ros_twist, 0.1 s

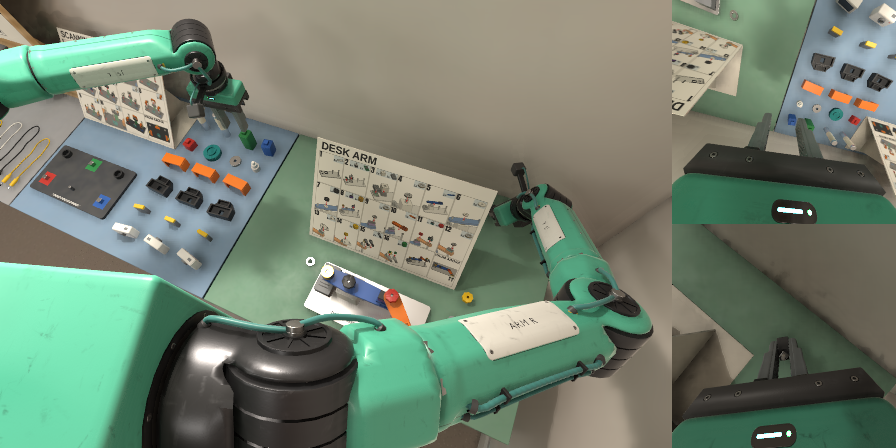R 578 -599 42, 38 23 -89, 51 -86 0, 15. L 622 47 321, 0 0 -100, 19 98 0, 37. Base. Camera 89 -326 968, 41 15 -90, 11 -99 -11

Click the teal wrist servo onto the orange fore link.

right_twist: {linear: {x: -0.121, y: -0.047, z: 0.156}, angular: {x: -0.01, y: 0.01, z: 0.04}}
right_gripper: {position: 0.000}
left_twist: {linear: {x: 0.000, y: 0.000, z: 0.000}, angular: {x: 0.00, y: 0.00, z: 0.00}}
left_gripper: {position: 0.037}
cmd_vel: {linear: {x: 0.000, y: 0.000}, angular: {z: 0.00}}
